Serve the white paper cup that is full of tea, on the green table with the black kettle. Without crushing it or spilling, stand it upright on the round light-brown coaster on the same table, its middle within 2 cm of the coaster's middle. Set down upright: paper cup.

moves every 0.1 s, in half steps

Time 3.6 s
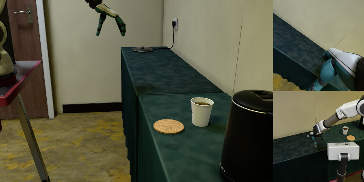C519 R470541576500600500599500511096t515488623i521606624m504606625r487607622e394429513

R497498499
R503498493500502500500
R512500481500504500500
R526504460502508499500
R542508436501514497500
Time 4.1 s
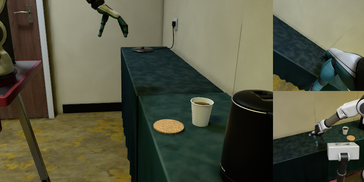C519 R474542570500600501600500507096t515488623i521606624m504606625r487607622e395429512

R554510421501520497500
R559510413501522497500
R561512409501526497500
R559512410502528496500
R561512409502532496500
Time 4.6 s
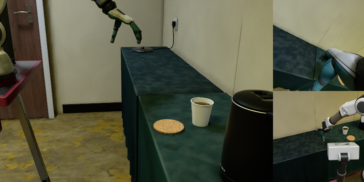C519 R490546547503600502599498484096t515488623i521606624m504606625r487607622e400430511

R561512409502534496500
R560512412502534496500
R560510412502536496500
R561512409502538496500
R560512412501538494500
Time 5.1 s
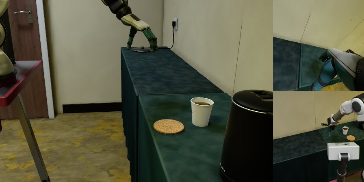C519 R507550524506600503588496453096t515488623i521606624m504606625r487607622e409434512

R561512409500538496500
R560512412500538496500
R560512412502536496500
R560510412502536496500
R561510409502536496500
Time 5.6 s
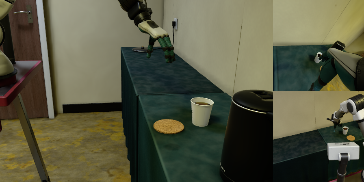C519 R524554500510600502567495426096t515488623i521606624m504606625r487607622e424441513

R559510413501534494500
R561512409501534494500
R559512413502532496500
R562512411502530496500e566544465
R560510415501526497500e562546463
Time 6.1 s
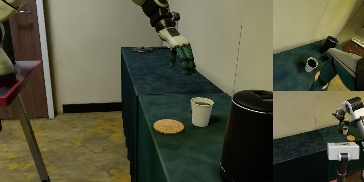C519 R541558476513599501543495410096t515488623i521606624m504606625r487607622e440451507

R559510413501524497500e559548463
R556510417501522497500e556550462
R545508433501516497500e543542468
R530504455501510497500e530530476
R516500476e516518488
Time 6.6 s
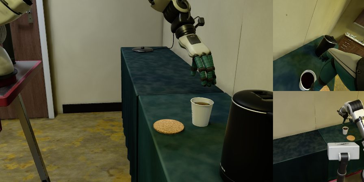C519 R553560459514599500528496404096t515488623i521606624m504606625r487607622e453462498

Re507508496
hold
hold
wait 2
R498494504
R498492504
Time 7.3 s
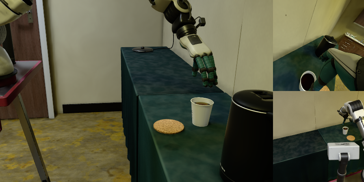C519 R554560459515599500529495404096t515488623i521606624m504606625r487607622e453463497

hold
hold
hold
R498506504t500505501i500495501m500495500r500495500
R500518504
R503540508t500504501i500496501m500495500r500495500
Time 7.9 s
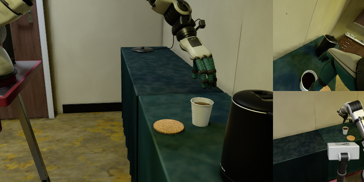C519 R554563459515599500529495404094t515493624i521601625m504602625r488602622e454464498

R504554510t500506501i500497500m500499500
R503564508t500501500i500499500m500499500
R502558506m500499500
R500552504
R499540503
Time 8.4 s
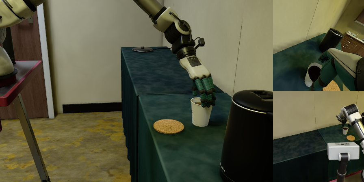C519 R555579461515599500529495404091t515494624i521600625m504600625r488601622e460473501

R498530501
R497522502
R497510502
hold
hold
hold
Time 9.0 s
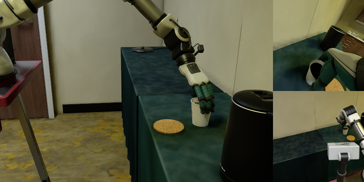C519 R555584461515599500529495404091t515494624i521600625m504600625r488601622e462476502

R497496499t500513500i500488500m500488500r500488500
R496496498
R494496499t500511500i500489500m500488500r500489500
R494496499t500511500i500489500m500488500r500488500
Rt500503500i500499500m500499500r500494500
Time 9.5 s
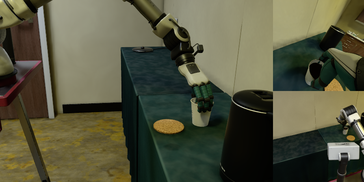C519 R554584460515599500529495404061t515508625i521585626m504584625r488583622e461476502

Rt500506500i500498500m500501500r500497500
Rt500506500
Rt500507500i500496500m500499500r500499500
Ri500495500r500498500
Rm500498500
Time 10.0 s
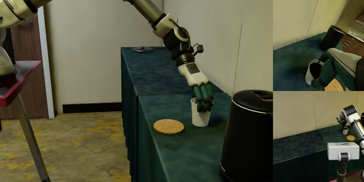C519 R554584460515599500529495404060t515510625i521585626m504585625r488581622e461476502

hold
Rr500499500
Rt500506500i500495500
hold
hold
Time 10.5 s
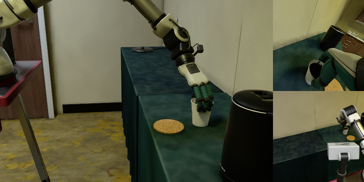C519 R554584460515599500529495404059t515511625i521584626m504584625r488580622e461476502

R496488500e498496494
R493480500499502498500e494488494
R485464498499506498500
R473454495500512500500t500506500m500498500r500499500
R456452490500520500500
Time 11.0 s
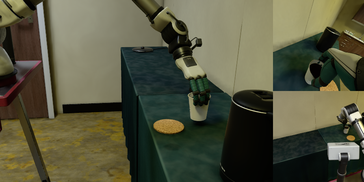C519 R550577459515599499522495403057t515512625i521584626m504584626r488579622e459471502

R439464486500526500500
R424482484498528501500
R417498481498530501500
R425508483500526500500t501506499i499495499r500499500
R441510485501520502500
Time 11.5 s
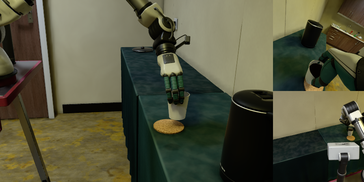C519 R532575454515599495498495400056t515512625i521583625m504583626r488579622e452464506

R457508492501512502500
R473504495498506501500t500507499i500495500m500498499r500498500
R487500499
hold
hold
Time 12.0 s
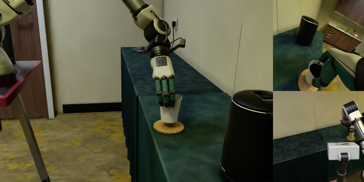C519 R527577453514599494494495400054t515513624i521583625m504582625r488577622e452463507

hold
hold
hold
hold
hold
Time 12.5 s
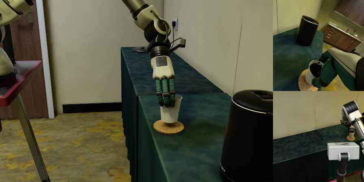C519 R527577453514599494494495400054t515514624i521583625m504582625r488577622e452463507

hold
R497502502t501506500i500495500m500497500
R497508502
R497514502
R498516501
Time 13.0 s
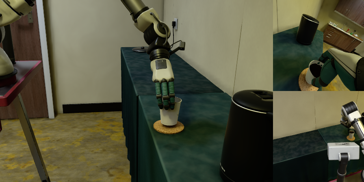C519 R527580453514599494494495400053t515514624i521582625m504581625r488577622e453465508

R498514501
R498508501
R497502502
hold
hold
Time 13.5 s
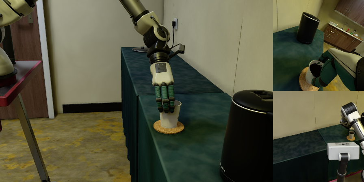C519 R527582453514599494494495400053t515514624i521582625m504581625r488577622e454466508

hold
hold
hold
R497498499
hold
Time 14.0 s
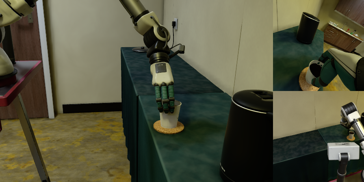C519 R527582453514599494494495400052t515514624i521582625m504581625r488577622e454466508

R498498501
hold
hold
Rt500505500r500499500
Rt500502500i500499500m500499500
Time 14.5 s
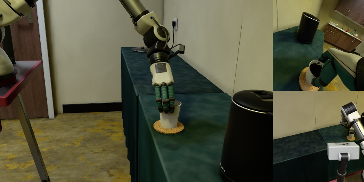C519 R527582453514599494494495400053t515514624i521582625m504581625r488576622e454467508

Rt500499500i500501500m500501500r500501500
Rt500497500i500503500m500504500r500504500
Rt500495500i500505500m500506500r500506500
R498498501t500483500i500516500m500516500r500517500
Rt500482500i500516500m500515500r500517500e502500489
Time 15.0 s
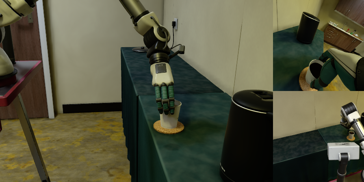C519 R527583453514599494494494400077t515502625i521594626m504593625r488589622e454467508

Ri500510500m500511500r500515499
Rr500509499
hold
R497494499r500502500
R497486499t500501500
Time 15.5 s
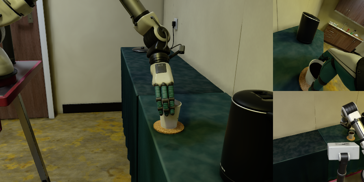C519 R527582453514599494494495400092t515493624i521600626m504600625r488601621e454466507

R498474501
R498452501
R498432501
R498418501
R498414501
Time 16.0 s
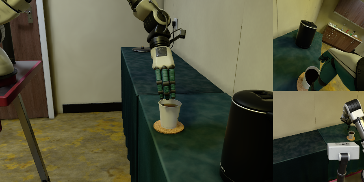C519 R527567453514599494494494400091t515494625i521600626m504600625r488601621e448459505

R498416501
R498424501
R498442501
R498462501
R498482501
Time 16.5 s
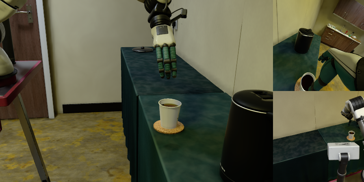C519 R527553453514599494494495400091t515494625i521600626m504600625r488601621e441451503

hold
hold
hold
hold
hold
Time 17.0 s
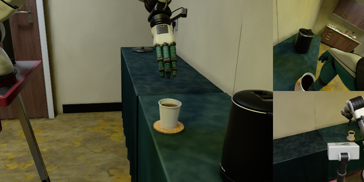C519 R527553453514599494494495400091t515494625i521600626m504600625r488601621e441450503

hold
hold
hold
hold
hold
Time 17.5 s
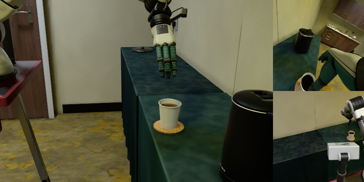C519 R527553453514599494494495400091t515494625i521600626m504600625r488601621e441451503

hold
hold
hold
hold
hold
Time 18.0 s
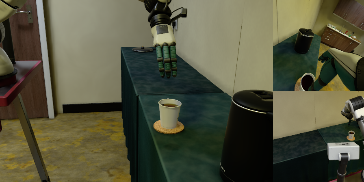C519 R527553453514599494494495400091t515494625i521600626m504600625r488601621e441451503

done
